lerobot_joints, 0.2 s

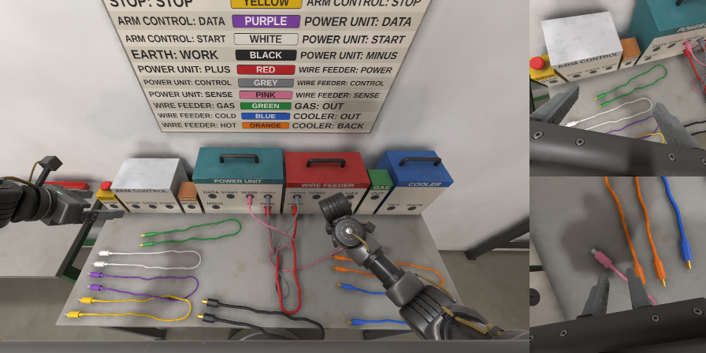R joints 15 17 -38 90 18 -110 116, 442 -276 69, -8 -38 -92, -98 21 0, 27. L joints 3 76 -4 127 -62 -15 91, 440 416 315, 50 -28 -82, -48 -88 0, 110. Torso joints 930. Base. Head 0 51. Camera 126 1 820, 62 0 -78, 0 -100 0
{"right_j1.pos": 15.5, "right_j2.pos": 16.6, "right_j3.pos": -38.0, "right_j4.pos": 90.0, "right_j5.pos": 18.0, "right_j6.pos": -110.3, "right_j7.pos": 116.3, "right_grip.pos": 25, "left_j1.pos": 3.3, "left_j2.pos": 75.7, "left_j3.pos": -4.2, "left_j4.pos": 127.1, "left_j5.pos": -62.3, "left_j6.pos": -15.4, "left_j7.pos": 91.4, "left_grip.pos": 100, "t1.pos": 930.4, "forward.pos": 0.0, "left.pos": 0.0, "turn_left.pos": 0.0, "pan.pos": -0.1, "tilt.pos": 51.4}

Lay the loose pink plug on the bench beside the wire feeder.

{"right_j1.pos": 13.9, "right_j2.pos": 18.3, "right_j3.pos": -37.2, "right_j4.pos": 91.3, "right_j5.pos": 15.0, "right_j6.pos": -106.0, "right_j7.pos": 109.6, "right_grip.pos": 25, "left_j1.pos": 3.3, "left_j2.pos": 75.7, "left_j3.pos": -4.2, "left_j4.pos": 127.0, "left_j5.pos": -62.3, "left_j6.pos": -15.4, "left_j7.pos": 91.4, "left_grip.pos": 100, "t1.pos": 930.4, "forward.pos": 0.0, "left.pos": 0.0, "turn_left.pos": 0.0, "pan.pos": -0.1, "tilt.pos": 51.3}
